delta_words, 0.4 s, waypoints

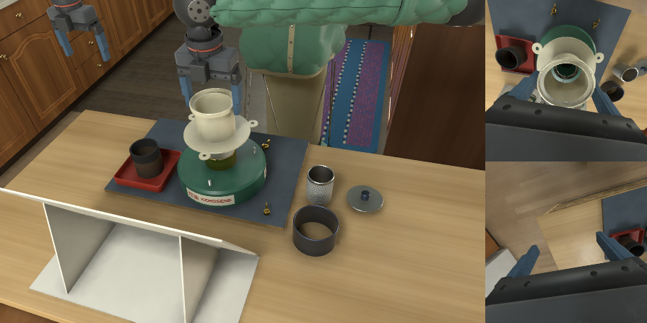R -439 439 916, 0 100 0, 94 0 -34, 110. L -88 437 647, 0 100 0, 94 0 -34, 96. Camera 663, -4 68 73, 100 6 0

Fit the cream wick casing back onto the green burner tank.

R right 0 tipaway 0 L right 1 down 30 close 10
